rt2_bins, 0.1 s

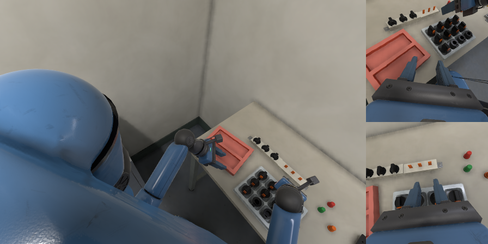R 538 -170 861, 67 -17 -73, -24 -97 1, 33. L 439 108 897, 39 -62 -68, -85 -53 0, 49. Base. Camera 88 46 1603, 47 37 -80, 62 -78 0

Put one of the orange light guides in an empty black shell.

0 147 133 128 128 127 126 164 128 128 128 128 128 128 121 128 128 128
